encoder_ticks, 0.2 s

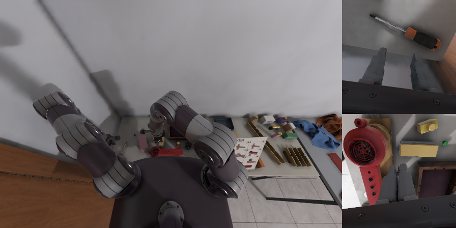R joints -48 37 35 91 -3 17 131, 314 83 947, 1 -1 -100, 99 17 1, 7. L joints 46 55 14 113 -3 -2 47, 278 418 896, 0 0 -100, -100 0 0, 44. Torso joints 852. Base. Head 0 56. Camera 13 3 1716, 56 0 -83, 0 -100 0
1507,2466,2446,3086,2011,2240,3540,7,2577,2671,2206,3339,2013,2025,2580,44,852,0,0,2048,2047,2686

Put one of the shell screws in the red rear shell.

1412,2473,2432,3067,2032,2265,3673,0,2576,2670,2208,3338,2020,2023,2574,44,852,0,0,2048,2047,2685
